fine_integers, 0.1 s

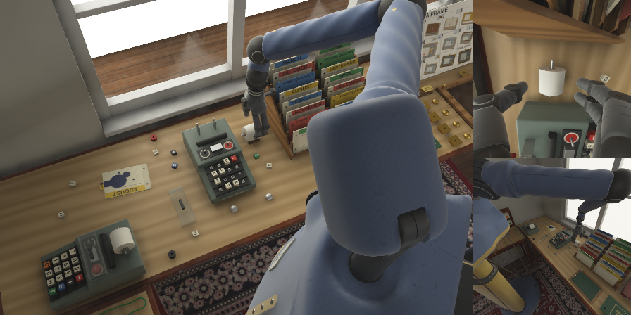R 473 -713 99, -1 0 -100, -77 64 1, 90, tips 0 -57 177, 15 55 178, -15 55 178. Base. Camera 140 209 1357, 21 -50 -84, -90 -44 3
47288,-71323,9862,13325,-28389,-65,8962,0,-5722,17673,1517,5475,17778,-1517,5504,17801,0,0,0

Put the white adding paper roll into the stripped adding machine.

47318,-71339,9700,13329,-28392,-68,8715,0,-5460,17674,1517,5245,17778,-1517,5275,17801,11,0,0
